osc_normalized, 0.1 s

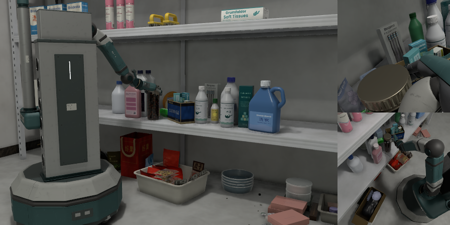R 162 -597 617, 63 -57 -53, -68 -73 -4, 73, tips 14 3 124, 21 90 125, 4 92 125. Camera -1731 359 807, 86 -49 -15, -49 -87 0

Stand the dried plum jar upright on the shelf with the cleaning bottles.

[0.000, 0.000, 0.000, 0.000, 0.000, 0.000, -0.39, -0.011, -0.063, 0.000, 0.001, 0.044, 0.000, 0.000, 0.025, 0.000]
